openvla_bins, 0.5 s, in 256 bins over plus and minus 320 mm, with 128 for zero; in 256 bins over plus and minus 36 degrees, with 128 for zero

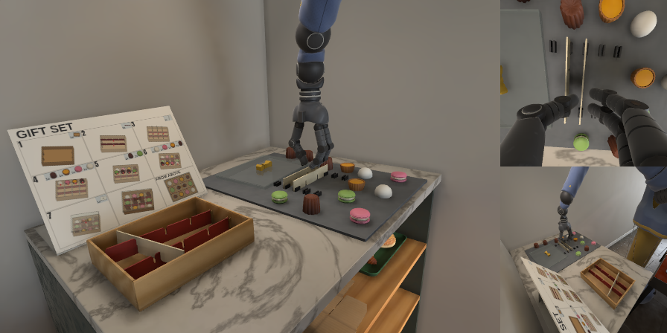R 181 -20 940, 5 95 30, 73 17 -66, 16, tips 0 -20 177, 15 19 178, -15 18 178. Base. Camera 1225, -6 -95 -30

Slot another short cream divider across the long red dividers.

130 127 130 128 131 129 26 128 128 128 128 128 128 128 128 128 128 128 128
